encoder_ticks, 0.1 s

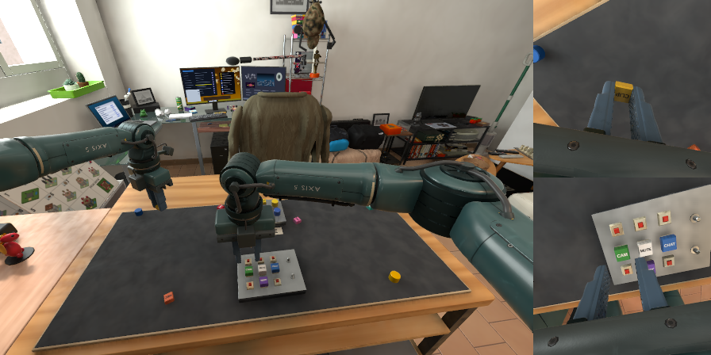R joints 89 5 -92 85 -91 88 71, 431 55 96, 0 0 -100, 17 -99 0, 30. L joints 98 37 -111 58 -76 80 -10, 594 326 99, -1 1 -100, -48 -88 0, 18. Torso joints 368. Base. Camera 119 3 497, 84 3 -53, 3 -100 0
3058,2107,1002,3020,1013,3049,2853,30,3168,2466,780,2703,1187,2963,1930,18,368,0,0,2048

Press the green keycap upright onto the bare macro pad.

3058,2109,1002,3022,1013,3048,2853,30,3168,2465,780,2704,1186,2964,1932,0,368,0,-8,2063
